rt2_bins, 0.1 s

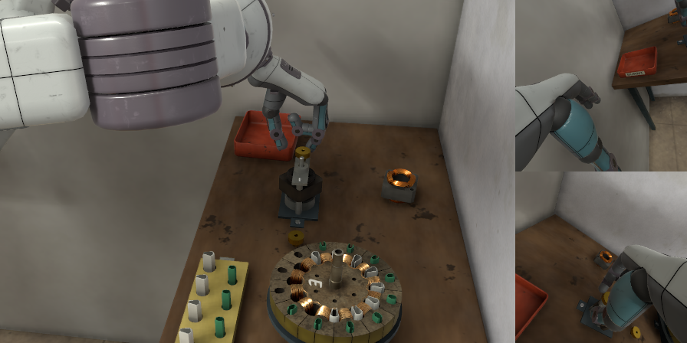R 845 -88 103, 0 -1 -100, 82 -57 0, 16, tips 22 33 153, 23 85 155, 8 54 92. L 642 263 138, 0 0 -100, -100 0 0, 119, tips 21 14 152, 30 -130 154, 6 -130 154. Base. Camera 377 -862 652, 37 74 -56, 89 -45 0

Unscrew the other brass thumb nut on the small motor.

0 130 122 128 128 128 128 220 128 128 128 128 128 128 128 128 128 128 128 128 128 128 128 0 128 128 128 128 128 128 128 128 128 128 128 128
